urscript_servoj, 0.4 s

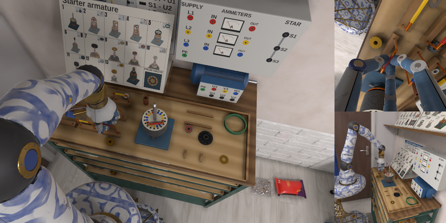R joints -35 11 -22 122 6 48 9, 407 92 97, -1 0 -100, 100 1 -1, 0, tips 0 -11 146, 6 4 146, -5 4 146. Torso joints 506. Base. Camera 120 -158 797, 48 7 -87, 22 -97 4
servoj([-0.6075, 0.1966, -0.3856, 2.1329, 0.1069, 0.8341, 0.1488])
rq_move(255)
set_thumb([0.000, -0.011, 0.146])
set_index([0.006, 0.004, 0.146])
set_middle([-0.005, 0.004, 0.146])
set_torso([0.506])
set_base([0.000, 0.000, 0.0000])

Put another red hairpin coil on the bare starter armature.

servoj([-0.5927, 0.1189, -0.3771, 2.0076, 0.0476, 1.0278, 0.0119])
rq_move(247)
set_thumb([0.000, 0.004, 0.138])
set_index([-0.011, -0.007, 0.134])
set_middle([0.012, -0.008, 0.133])
